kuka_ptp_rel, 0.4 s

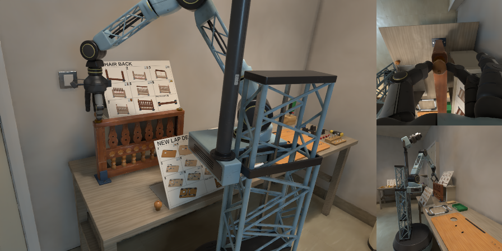R joints -57 29 0 96 0 55 52, 433 573 1089, 1 0 -100, 100 9 1, 28, tips 0 -27 175, 30 95 176, 0 24 177, -30 94 177. Torso joints 534. Base. Camera -725 641 1469, 85 -38 -35, -39 -92 6

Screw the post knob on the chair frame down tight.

PTP_REL {A1 0.60, A2 0.07, A3 0.88, A4 -0.13, A5 -0.13, A6 0.74, A7 -2.82}
GRIP(28.0)
SET_thumb({thumb_x 0.0, thumb_y -14.2, thumb_z 4.8})
SET_middle({middle_x 0.0, middle_y 23.9, middle_z 8.0})
